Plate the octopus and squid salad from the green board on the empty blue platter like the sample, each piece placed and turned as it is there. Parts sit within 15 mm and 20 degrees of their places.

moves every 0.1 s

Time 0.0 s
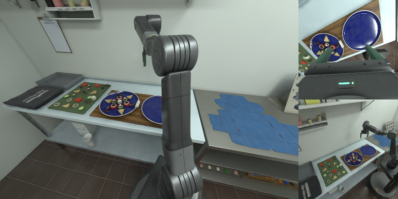C539 R503566413500600500586500448110e515521322 E531539

R501499499
R500497499
R500492498e500493500
R500486498e500485499
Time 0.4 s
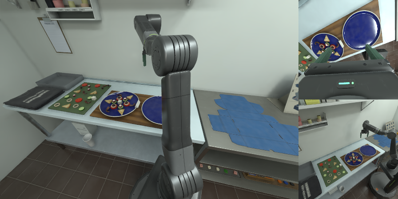C539 R503565413500600500586500448110e515522322 E531539

R501480498e500480500
R501475499e500480501
R501474499e500480501
R500477499e500480500
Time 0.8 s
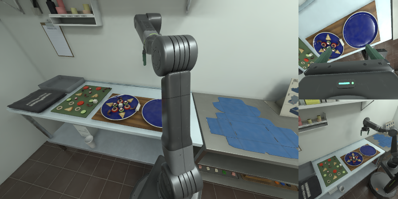C539 R503564413500600500586500448110e515522323 E531539

R500478499e500480500
R500478499e500480500
R501479498e500480500
R501481498e500480500
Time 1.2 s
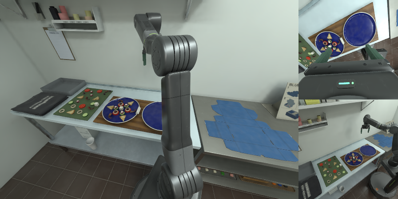C539 R503564413500600500586500448110e515522323 E531539

R501481499e500480500
R500479499e500480500
R500479498e500480500
R501480498e500480500
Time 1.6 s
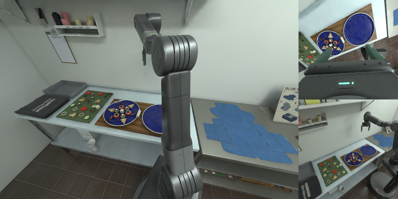C539 R503564413500600500586500448110e515522323 E531539

R501483499e500480499
R501488499e500482499
hold
hold
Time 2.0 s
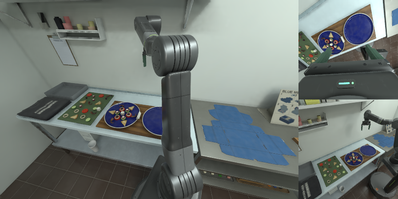C539 R503566413500600500586500448110e515521322 E531539

hold
hold
hold
B500501500
B498507503
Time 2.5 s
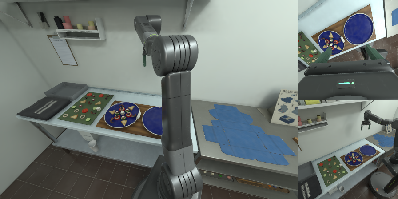C539 R503566413500600500586500448110e515521322 E531539

B494518507
B490530512
B487540516
B484548519
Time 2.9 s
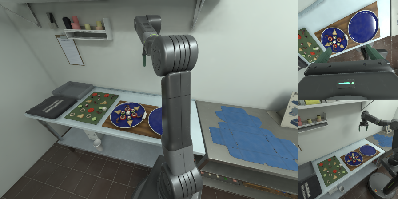C539 R503565413500600500586500448110e514521322 E531539

B481554521
B480558523
B480559524
B480558524
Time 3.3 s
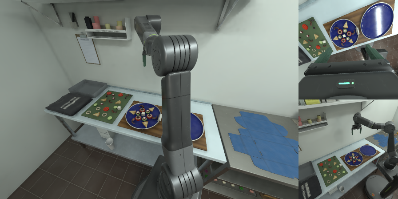C539 R503566413500600500586500448110e511521323 E531539

R501499498 B481555522
B483550520
B486542517
B489532514
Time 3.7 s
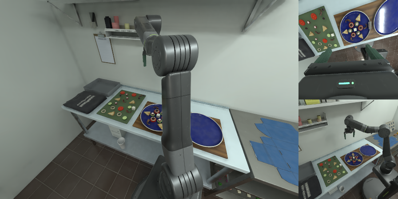C539 R504566413500600500586500448110e513521322 E531539

B493522509
B497511504
B499506502
B499512505
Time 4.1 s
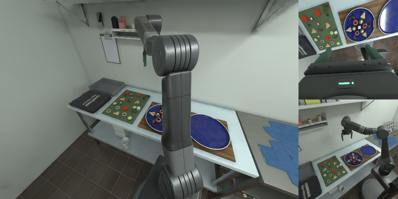C539 R504565413500600500586500448110e515521322 E531539

B498525509
B498538513
B497548517
B496555519
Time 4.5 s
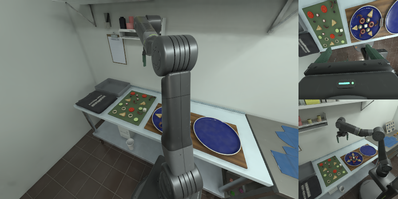C539 R503566413500600500586500448110e514521322 E531539

B495560521
B495562522
B495562522
B495559521
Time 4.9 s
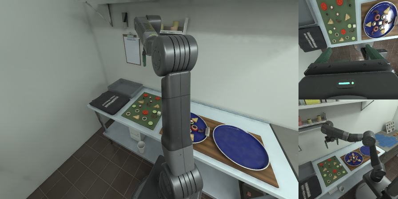C539 R503566413500600500586500448110e515521322 E531539

B496555520
B496548517
B497538514
B498527510
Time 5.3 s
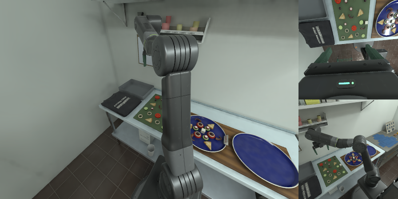C539 R504566413500600500586500448110e516521322 E531539

B499515506
hold
hold
hold
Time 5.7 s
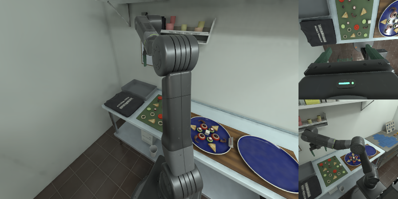C539 R504565413500600500586500448110e515521322 E531539

hold
hold
hold
hold
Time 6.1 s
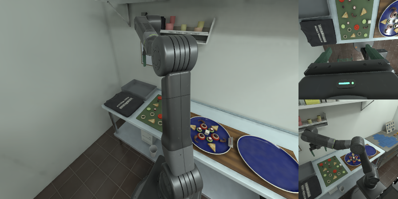C539 R503566413500600500586500448110e515521322 E531539

E499500
E486501
E459503
E426505
E399507
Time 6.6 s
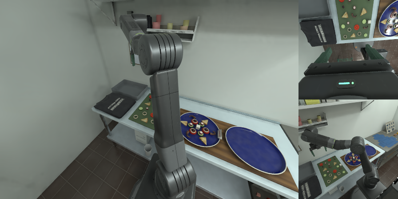C540 R476565412500600500592500461110e501521324 E523540

E388508
E395508
E421506
hold
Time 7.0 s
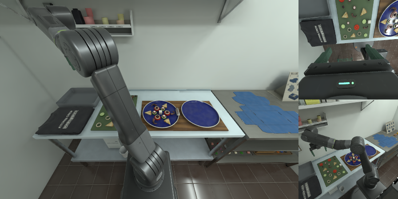C542 R398565384500600500600500506110e459520315 E497542

hold
hold
hold
hold
hold
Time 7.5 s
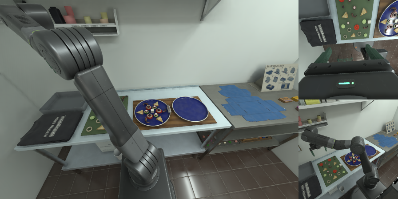C542 R388565377500600500599500512110e453520313 E493542

hold
R502505500500500500460
R504512500500500500460
R506520501500500500460
R509529502500500500460
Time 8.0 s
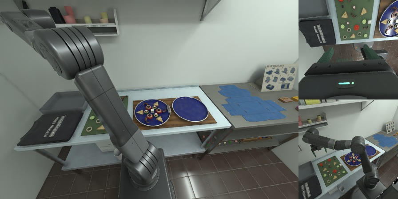C542 R389570377500600500599500513087e454520312 E493542

R511540503500500501479
R512548503
R514553504
R514555504
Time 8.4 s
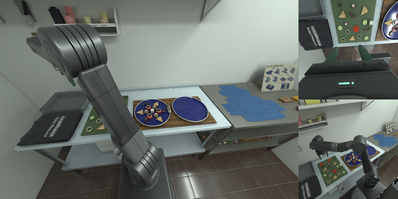C542 R394591379500600499599500513066e457519312 E493542

R514556504
R515556504
R515555504
R514555504
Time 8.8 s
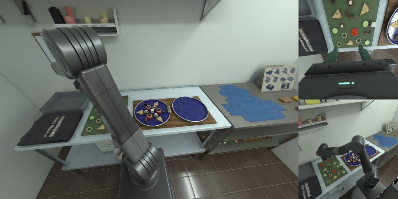C542 R400616381500600499599500512066e455521316 E493542

R514556504
R514556504
R514555504
R514553504
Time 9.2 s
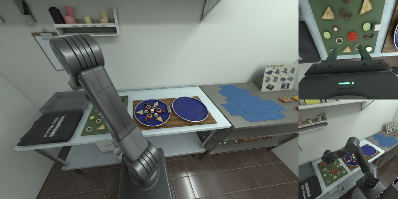C542 R405642383500600499599500512066e449526324 E493542

R512548504
R510540503
R508529502
R507519501
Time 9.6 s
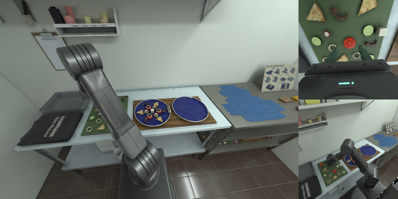C542 R410660385500600499599500512066e443533332 E493542

R504509500
hold
hold
hold
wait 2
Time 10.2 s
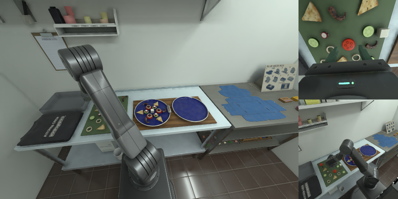C542 R410663385500600500599500512066e442534333 E493542

R502498498
hold
hold
hold
R502501495
